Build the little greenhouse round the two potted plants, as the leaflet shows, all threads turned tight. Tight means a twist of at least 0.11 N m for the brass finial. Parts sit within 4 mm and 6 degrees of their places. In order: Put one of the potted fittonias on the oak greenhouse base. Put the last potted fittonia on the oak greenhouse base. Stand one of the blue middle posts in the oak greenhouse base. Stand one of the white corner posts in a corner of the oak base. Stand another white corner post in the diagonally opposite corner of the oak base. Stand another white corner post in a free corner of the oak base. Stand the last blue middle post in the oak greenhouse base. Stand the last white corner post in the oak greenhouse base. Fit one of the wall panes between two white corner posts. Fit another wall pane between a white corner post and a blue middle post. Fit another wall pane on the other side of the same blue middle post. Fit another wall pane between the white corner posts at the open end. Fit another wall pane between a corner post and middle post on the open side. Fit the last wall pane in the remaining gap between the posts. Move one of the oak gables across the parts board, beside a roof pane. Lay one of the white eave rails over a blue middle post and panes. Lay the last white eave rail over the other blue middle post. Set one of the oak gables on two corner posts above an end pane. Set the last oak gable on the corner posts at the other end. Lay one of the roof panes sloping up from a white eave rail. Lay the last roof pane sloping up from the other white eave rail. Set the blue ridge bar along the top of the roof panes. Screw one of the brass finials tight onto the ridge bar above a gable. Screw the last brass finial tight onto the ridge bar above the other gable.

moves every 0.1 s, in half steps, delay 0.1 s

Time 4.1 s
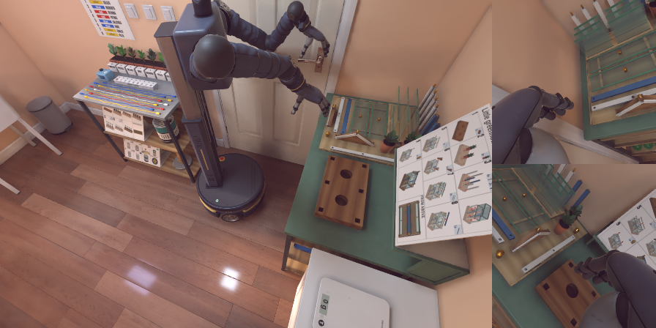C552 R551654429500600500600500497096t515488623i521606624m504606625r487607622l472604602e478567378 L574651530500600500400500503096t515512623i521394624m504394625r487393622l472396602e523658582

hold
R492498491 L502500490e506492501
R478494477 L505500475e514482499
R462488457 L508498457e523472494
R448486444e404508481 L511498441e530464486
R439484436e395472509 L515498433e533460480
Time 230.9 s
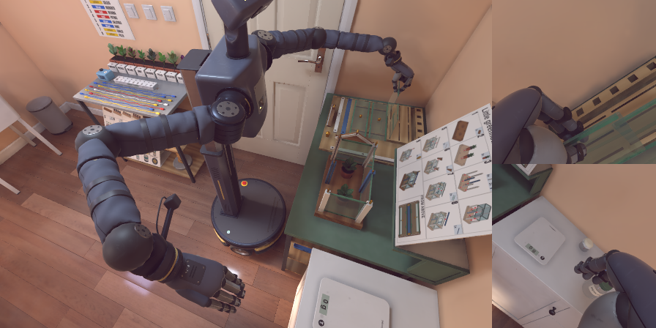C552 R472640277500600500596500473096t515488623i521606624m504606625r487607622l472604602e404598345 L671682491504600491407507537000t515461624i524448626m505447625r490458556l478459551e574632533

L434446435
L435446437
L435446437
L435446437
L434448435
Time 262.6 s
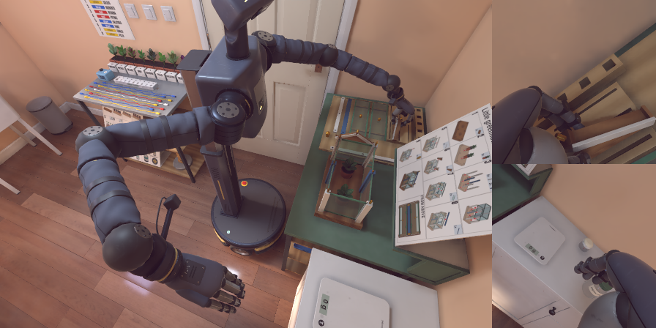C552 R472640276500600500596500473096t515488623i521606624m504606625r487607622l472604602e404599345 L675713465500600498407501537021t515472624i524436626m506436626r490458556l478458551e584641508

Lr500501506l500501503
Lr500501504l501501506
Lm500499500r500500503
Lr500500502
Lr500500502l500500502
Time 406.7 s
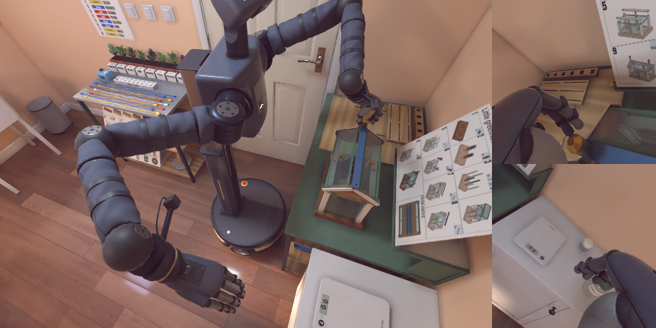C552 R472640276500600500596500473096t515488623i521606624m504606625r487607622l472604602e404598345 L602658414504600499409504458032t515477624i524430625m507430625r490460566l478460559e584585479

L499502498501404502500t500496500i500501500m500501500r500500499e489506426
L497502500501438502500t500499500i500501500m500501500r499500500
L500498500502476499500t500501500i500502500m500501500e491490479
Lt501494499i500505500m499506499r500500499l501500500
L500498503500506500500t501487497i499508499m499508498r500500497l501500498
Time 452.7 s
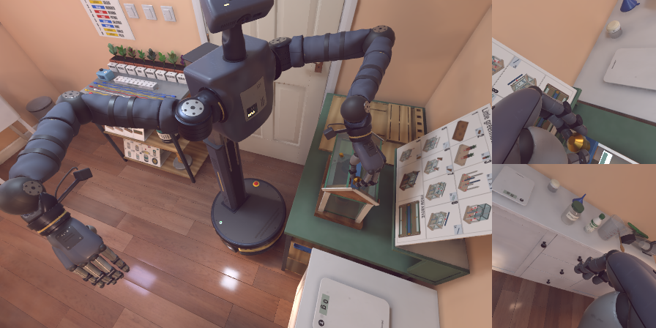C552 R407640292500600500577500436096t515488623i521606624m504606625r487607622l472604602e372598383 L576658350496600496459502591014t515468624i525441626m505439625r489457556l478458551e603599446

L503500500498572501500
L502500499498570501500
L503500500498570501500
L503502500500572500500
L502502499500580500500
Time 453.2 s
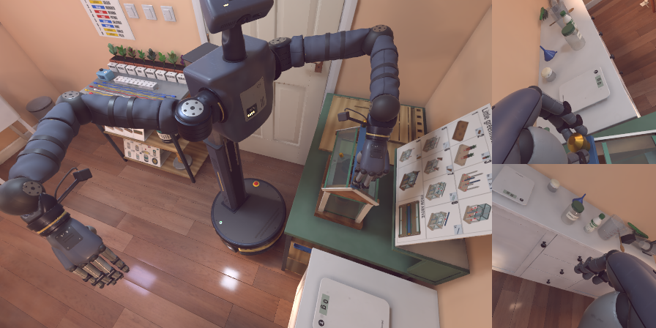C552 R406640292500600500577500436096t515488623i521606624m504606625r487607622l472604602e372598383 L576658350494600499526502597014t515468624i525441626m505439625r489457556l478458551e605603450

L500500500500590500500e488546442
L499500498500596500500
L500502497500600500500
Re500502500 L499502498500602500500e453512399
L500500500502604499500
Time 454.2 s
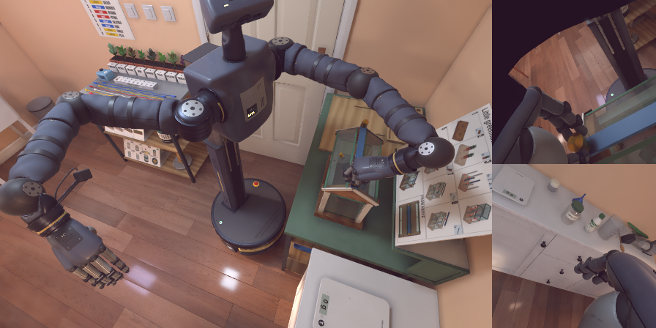C552 R406640292500600500577500436096t515488623i521606624m504606625r487607622l472604602e372598383 L576658350498600506594504465014t515468624i525440626m505439625r489457556l478458551e584614410

hold
Lt501483495i497512496m501507497
hold
Lt501486496i497510497m500506498
Lt501494499i499504499m499502499
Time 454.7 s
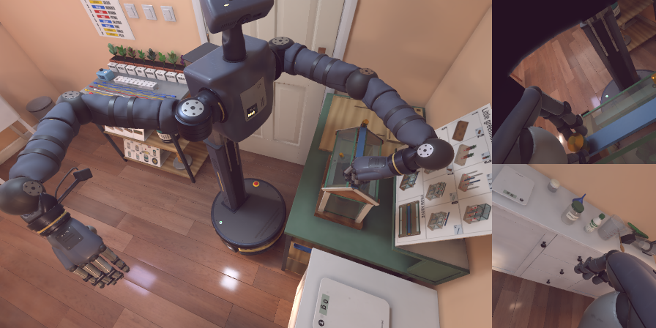C552 R407640292500600500577500436096t515488623i521606624m504606625r487607622l472604602e372598383 L576658350500600507593503464014t514469624i525441626m506439625r489457556l478458551e584614410

Lt501500500i500499500m499499500
Lt501502500i501498500m500498500
Lt501503500i500496500m500497500
Lt501504500i500496500m500496500
Lt500507500i499490500m500492500r500502503l500500502
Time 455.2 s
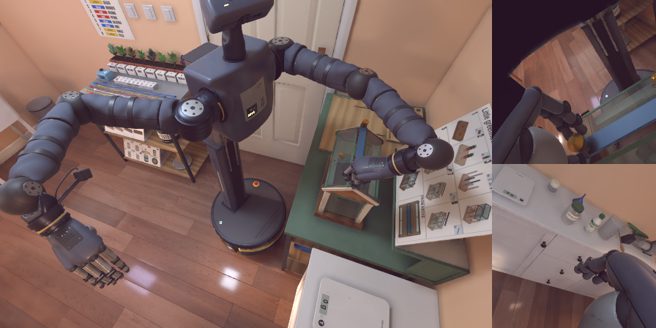C552 R407640292500600500577500436096t515488623i521606624m504606625r487607622l472604602e372598383 L576658350500600507593503463019t514471625i525438626m506437625r489457556l478458551e584614410

Lt500504500i499492500m500494500r500502506l500501504
Lr500501505l501503504
Li499499499m501499500r500500503l501502505
Lr500500502l500500503
Lr500500502l500499503
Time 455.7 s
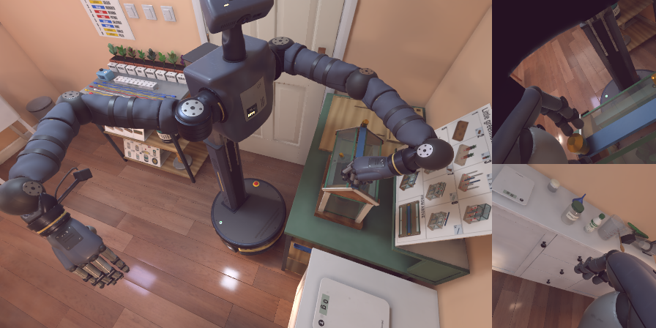C552 R407640292500600500577500436096t515488623i521606624m504606625r487607622l472604602e372598383 L576658350500600507593503463033t515477625i524429626m506429625r490459561l478461556e584614410

L500500500500496500500r500500502l500500502e503494503
L501500502499462498500r500500502e535496536
L501500502499424498500r500500502
L504500505498402501500r500500502l501500501e576510601
L503498503497396503500
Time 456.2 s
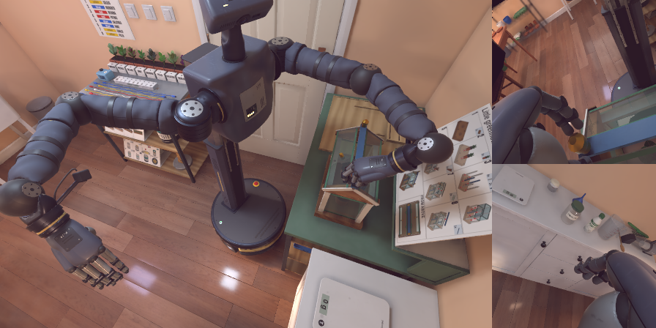C552 R406640292500600500577500436096t515488623i521606624m504606625r487607622l472604602e372598383 L576658350500600507599501490032t515477625i523430625m507429625r490459564l478461559e590614417

L500498503498396501500e557494606
L498500501498398501500
L497498500497398500500e532464593
L497498500497402500500e519442573
L498498501496412501500
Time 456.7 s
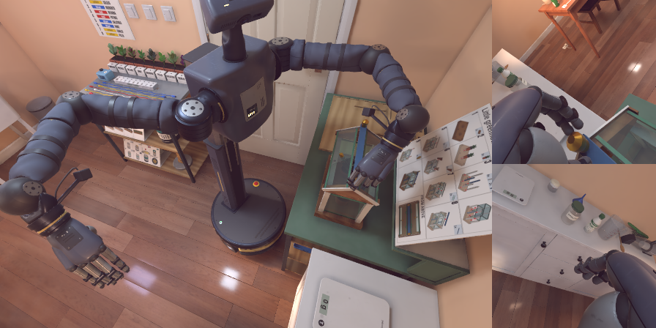C552 R407640292500600500577500436096t515488623i521606624m504606625r487607622l472604602e372598383 L576658350495600503566501575032t515477625i523429625m507429625r490459566l479460560e604611443

L498498501496424501500e496430529
L500498500497432500500
L500498500500434500500
L497500500500434500500e488462492
L497500500500434500500
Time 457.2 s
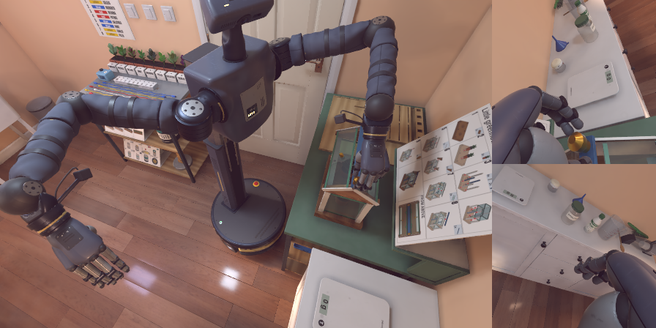C552 R407640292500600500577500436096t515488623i521606624m504606625r487607622l472604602e372598383 L576658350495600498502503600032t515477625i523429625m507429625r490459566l479460560e603593450

L500500500498428501500
L502498499500416500500
L500498497499406498500
L497500497499400498500
L499500498500398500500e451486413
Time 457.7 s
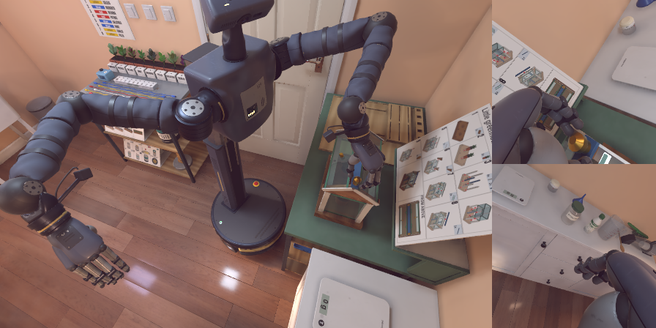C552 R407640292500600500577500436096t515488623i521606624m504606625r487607622l472604602e372598383 L576658350498600494435503576032t515477625i523429625m507429625r490459566l479460560e598588440

L499500498500398500500
L500500500500398500500
L498500501501398502500e445512418
L498500501503396500500t500494500i500507500m500508500
L496500498500396500500i500511500m500511500e467570431
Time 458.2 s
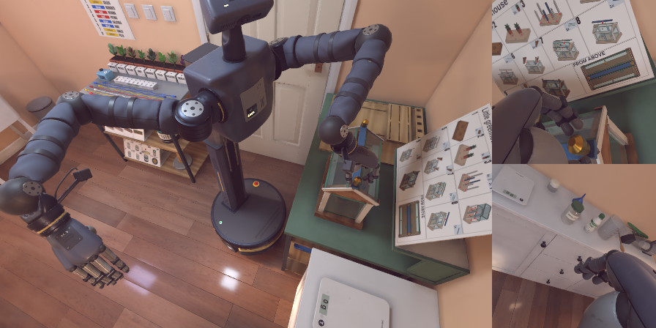C552 R406640292500600500577500436096t515488623i521606624m504606625r487607622l472604602e372598383 L576658350504600493400503493032t515477625i523429625m507429625r490459566l479460560e585588419

L496502498501416502500t500494500m500506500
L501504502503456503500t500495500i500505500e491544476
Lt501497499i500500499m500502499
L498502504500500500500t501492498i499503499m499507498r500500499l500500499
L500500503500520500500t502486495i499506498m499510496r500500497l500500497
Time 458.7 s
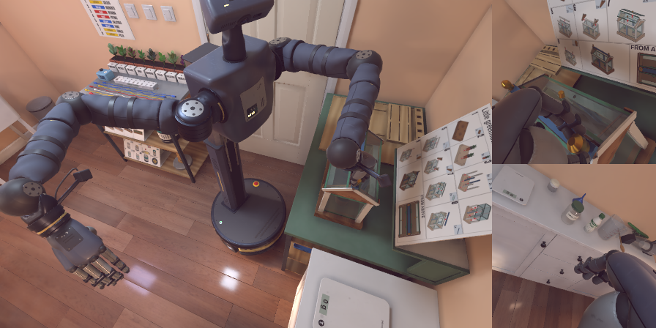C552 R407640292500600500577500436096t515488623i521606624m504606625r487607622l472604602e372598383 L576658349506600497421503439018t514470625i524439625m507436626r490459566l479460560e580599409

L500502500500560500500t502484495i499508498m499510496l501500497
L500502500500592500500t501483494i499508497r500500497e542472554
L501500504500604500500t500484495r500500497l501499498
L501500504501604502500l500500498e552476579
L501500502501604502500r500500497l500500498
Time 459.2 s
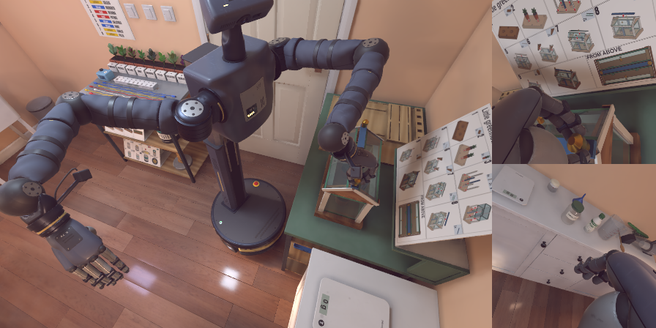C552 R406640292500600500577500436096t515488623i521606624m504606625r487607622l472604602e372598383 L576658349504600494400503493015t516469624i524440625m506439625r490459562l479460556e588595419

L500500500500604500500r500499497l500500498
L500500500500604500500e548506593
L501502502501602502500r500499497l500499498
L503502503501598502500
L503500500498590501500e524520561
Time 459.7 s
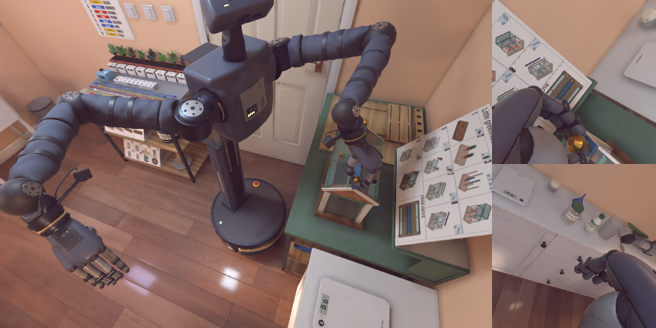C552 R406640292500600500577500436096t515488623i521606624m504606625r487607622l472604602e372598383 L575658350498600495438503578015t516469624i524440625m506439625r490459558l478460553e600594441

L504502499498582501500t499484495r500499499l500499498
L503502497500576503500
L502500499500572503500
L503500500501570502500e506536498
L503502500501572502500
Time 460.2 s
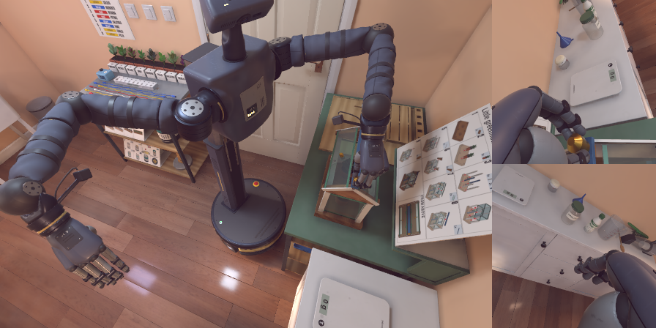C552 R406640292500600500577500436096t515488623i521606624m504606625r487607622l472604602e372598383 L575658350495600498509503600015t515469624i524440625m506439625r490458556l478458551e605601451

L502502499501576502500
L502500499501586502500
L500500497500594500500e481540433
L500502497500600500500
L500500497500604500500
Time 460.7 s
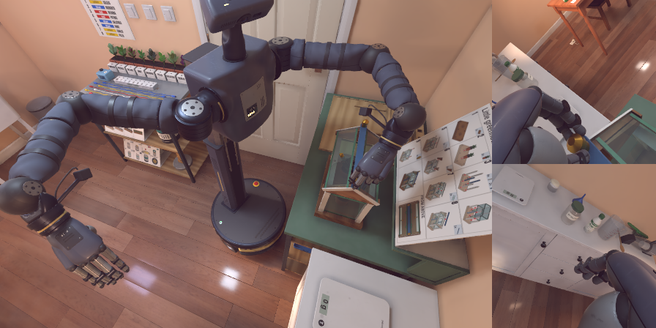C552 R407640292500600500577500436096t515488623i521606624m504606625r487607622l472604602e372598383 L576658350495600503575502567015t515469624i524440625m506439625r490458556l478458551e603613441

Re502500499 L499500498501606502500e442500392
L499500498502596499500
L500500500502558499500
hold
L503500503
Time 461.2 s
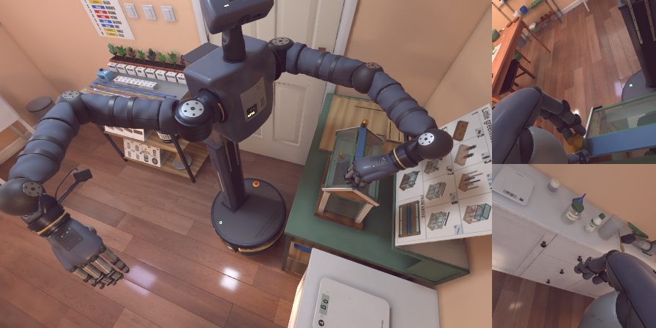C552 R406640292500600500577500436096t515488623i521606624m504606625r487607622l472604602e372598383 L576658350497600506600503491015t515469624i524440625m506439625r490458556l478458551e591615418

hold
hold
hold
hold
L499500498
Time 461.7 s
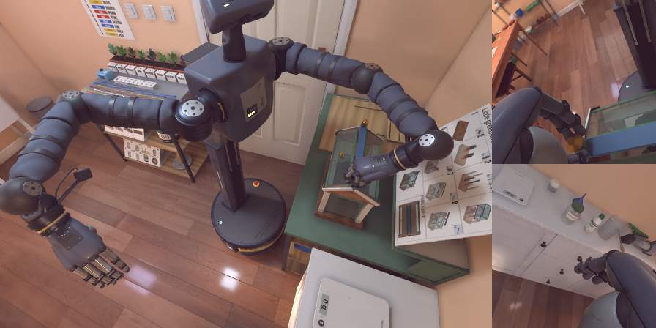C552 R407640292500600500577500436096t515488623i521606624m504606625r487607622l472604602e372598383 L576658350498600506599503490015t515469624i524440625m506439625r490458556l478458551e590615417

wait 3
Lt499489497i499505499m500506498
Lt500497499i500502499m500502499
Lt500501500i500499500m500499500
Lt500502500i500498500m500498500
Lt500503500i500496500m500496500
Lt500504500i500495500m500495500
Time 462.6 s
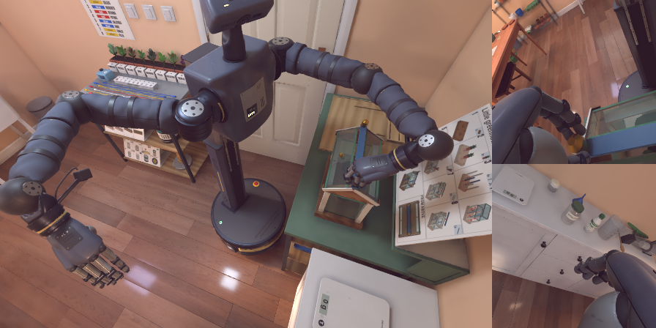C552 R407640292500600500577500436096t515488623i521606624m504606625r487607622l472604602e372598383 L576658350498600506599503490018t515471624i524439625m506437625r490458556l478458551e590615417

Lt500506500i500493500m500493500r500502503l500501501
Lt500504500r500502506l501502505
Lt500502500i500496501r500502505l501502504
Ll501501506
L500500500500492500500r500500502
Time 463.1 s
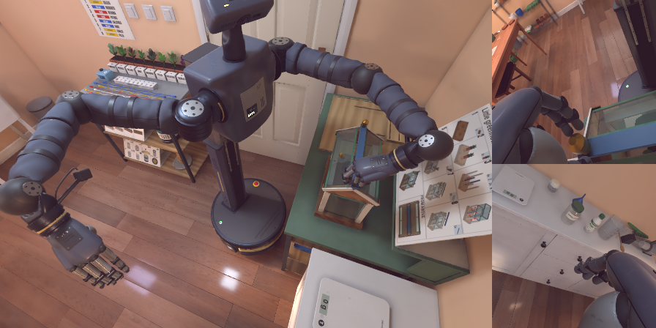C552 R406640292500600500577500436096t515488623i521606624m504606625r487607622l472604602e372598383 L576658350498600506599503490032t515477624i524431625m506430625r490460561l478460554e590615417

L501500502499454498500r500500502l500500504
L500500503499414498500r500500502l500500502e560498591
L502498506500398500500m501500500r500500502
L502498506498394501500r500500502
L498498501497396500500r500500502e537474594
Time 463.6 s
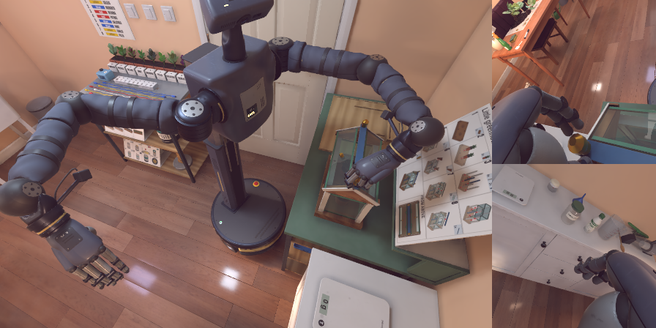C552 R407640292500600500577500436096t515488623i521606624m504606625r487607622l472604602e372598383 L576658350497600505592501540032t515477624i524430626m506429625r490460564l478461559e599614432

L496498498497400500500e522446577
L496498498496412501500
L498498501496424501500e499430537
L501498502498430501500
L501498502498430501500
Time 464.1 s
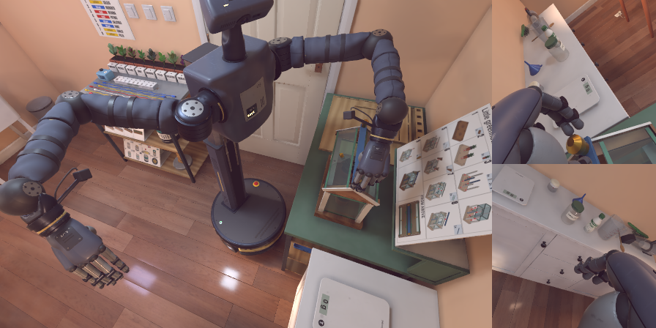C552 R406640292500600500577500436096t515488623i521606624m504606625r487607622l472604602e372598383 L575659350494600499530502595032t515477624i524430626m507429625r490460566l478461559e605601449

L497500500500432500500e486454493
L497500500500434500500e491482486
L499498498500426500500
L502498499499418498500
L500498497499410498500
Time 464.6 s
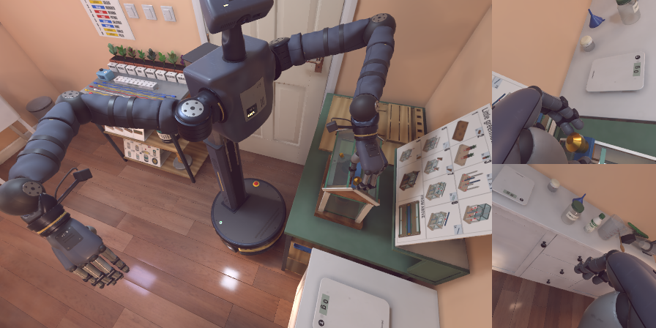C552 R406640292500600500577500436096t515488623i521606624m504606625r487607622l472604602e372598383 L575658350495600496467502594032t515477624i524430626m507429625r490460566l478461559e601591447

L499500498500402500500e462484420
L499500498500396500500
L499500498500394500500e446492407
L499500498502394499500
L500498500502394499500e443510415
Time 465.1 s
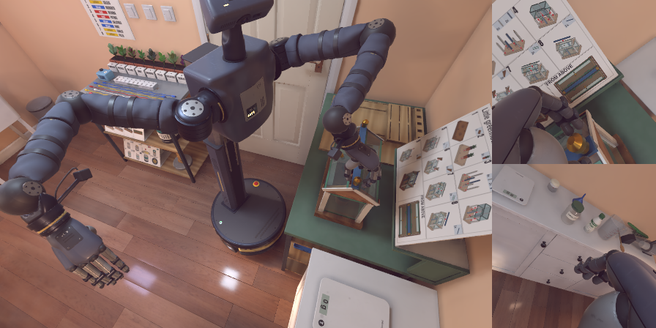C552 R406640292500600500577500436096t515488623i521606624m504606625r487607622l472604602e372598383 L576658349500600493406503533032t515477624i524430626m507429625r490460566l478461559e592588428

L499500498500394500500t500493500i500506500m500508500
L499500498500394500500t500489500m500511500e461556434
L497502500501414502500t500493500i500506500m500505500e476572449
L500504503503456500500t500496500i500506500m499500500
L500502503t501497499i500503499m499504498
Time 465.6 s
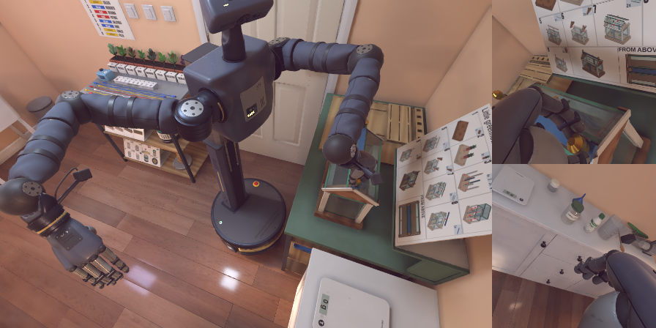C552 R406640292500600500577500436096t515488623i521606624m504606625r487607622l472604602e372598383 L576658349506600496417503444019t515470625i524436626m507436626r490460566l478461559e580598409

L498500504501498502500t501491497i499505498m499508497r500500497l501500498
L500500503501518502500t501490497
L500500500500560500500r500500497l501500497e520460533
L500500500500592500500t500490497i499504499m500507498r500500497e531442553
L501500504501604502500t500489497i499505499m500508498r500500497l500500498
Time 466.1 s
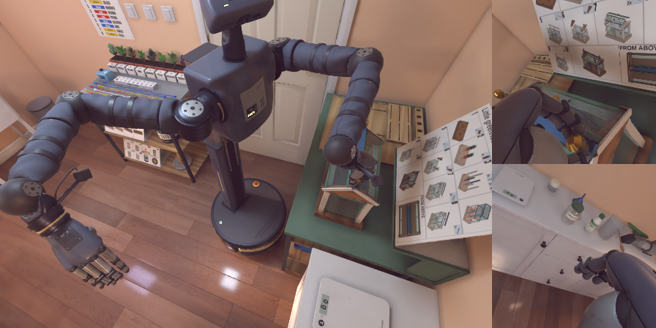C552 R406640292500600500577500436096t515488623i521606624m504606625r487607622l472604602e372598383 L576658349506600496410504456016t516469624i523439625m506437625r490460563l479461557e582596411

L501500504501606502500t500487496i499506498m500508497r500500497l500500498
L501500502501604502500t500485495m500509496r500500497l500500498
L500502500498604501500i499506498l500499498
L500502500498604501500t499484495r500499498l500499498e551510593
L501500502501602502500r500499498l500499498
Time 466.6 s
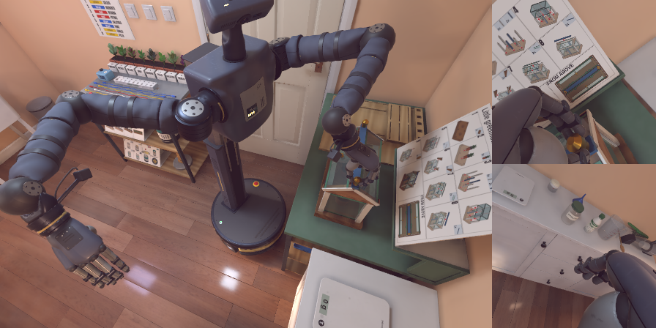C552 R407640292500600500577500436096t515488623i521606624m504606625r487607622l472604602e372598383 L575658349500600494413503549015t516468624i523440625m506438625r490460559l479460554e595591431

L501500502501598502500
L503502500498590501500e525520562
L504500499498580501500t499485495r499499499l500499499
L503500497500574503500
L502500499500570503500
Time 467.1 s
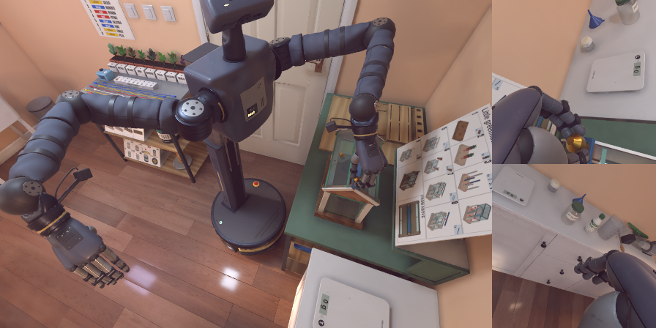C552 R407640292500600500577500436096t515488623i521606624m504606625r487607622l472604602e372598383 L575658350496600497482503598015t515468624i523440625m506438625r490459557l478459552e603595449

L502502499500570503500r500498499e508540501
L503502497500570500500
L502500499500572500500
L502502499500582500500
L502502499500592500500e485546437
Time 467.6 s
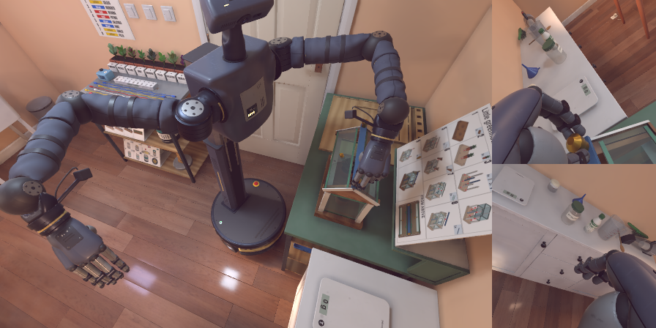C552 R407640292500600500577500436096t515488623i521606624m504606625r487607622l472604602e372598383 L576658350494600500545502589015t515468624i523440625m506438625r490457556l478458551e605607448

L502500499501600502500
L499500498502604499500t498485495
L497502497502606499500e442504392
L499500498502600499500
L500500500502566499500
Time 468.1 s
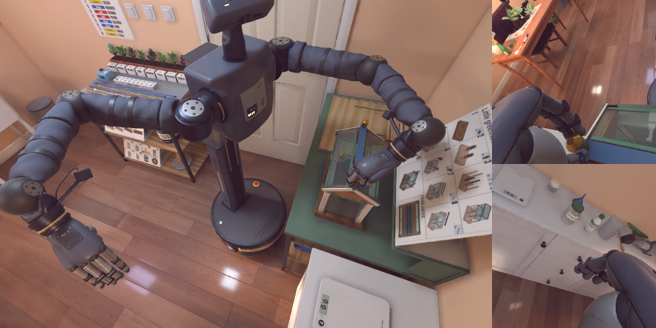C552 R407640292500600500577500436096t515488623i521606624m504606625r487607622l472604602e372598383 L576658350496600505598503519015t515468624i523440625m506438625r490457556l478458551e596615426

L500500500502528499500
L501500502
Lt498487496i500504499m500508497
Lt498490497i500502500m500507498
hold
